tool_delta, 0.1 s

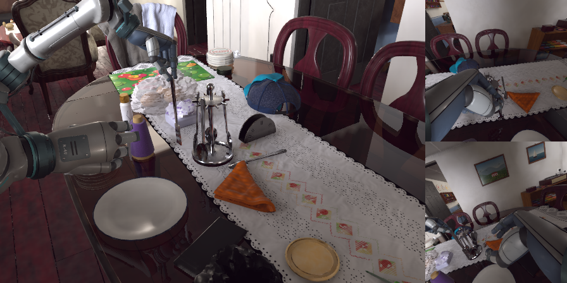R -180 306 527, 10 48 87, 99 -16 -3, 34, tips 15 23 122, 24 72 123, 6 72 123, -9 32 78, -19 32 71. L -111 310 815, 27 83 -48, -78 -9 -61, 0, tips 15 -41 122, 17 -56 121, 7 -33 71, -8 -29 64, -17 -31 57. Camera 593, -2 52 85, 100 3 0

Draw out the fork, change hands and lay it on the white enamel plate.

R504504525500501505501t500500500i499500500m500500500r500500499l500500501 L509513506500504483500t502486494i501509497m500500499r500500499l501500501
